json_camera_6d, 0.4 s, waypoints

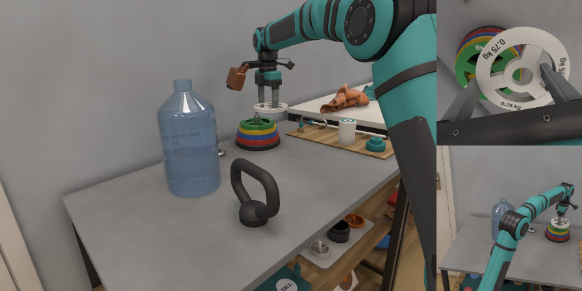R 185 -154 1015, 8 93 35, 35 31 -88, 85. Base. Camera 394, -7 -93 -35
{"arm": {"position": [0.185, -0.154, 1.015], "rotation": [0.932, -0.193, 0.307, 0.355, 0.305, -0.884], "gripper": 0.085}, "base": [0.000, 0.000, 0.000]}

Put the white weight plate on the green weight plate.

{"arm": {"position": [0.140, -0.169, 1.067], "rotation": [0.874, -0.233, 0.426, 0.479, 0.274, -0.834], "gripper": 0.075}, "base": [0.000, 0.000, 0.000]}
